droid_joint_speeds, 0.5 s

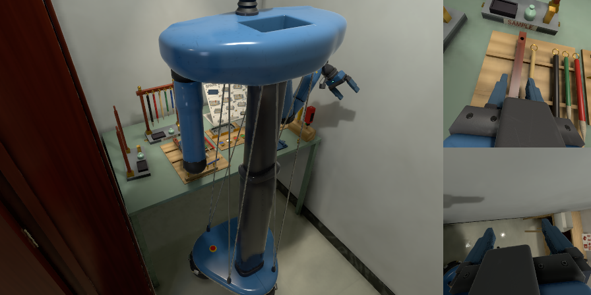R joints 80 10 133 -45 -107 -32, -3 -636 1222, -61 -47 -64, -71 -3 70, 94. L joints -22 -22 102 -25 -40 37, 424 144 884, 70 1 -71, 2 -100 0, 38. Torso joints 822. Base. Camera -793 554 1851, 69 -38 -61, -49 -87 -1

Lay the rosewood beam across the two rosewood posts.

[0.00, 0.00, 0.00, 0.00, 0.00, 0.00, 0.00, 0.06, 0.13, -0.33, -0.04, 0.21, 0.02, 0.59, 0.000, 0.000, 0.000, 0.000]
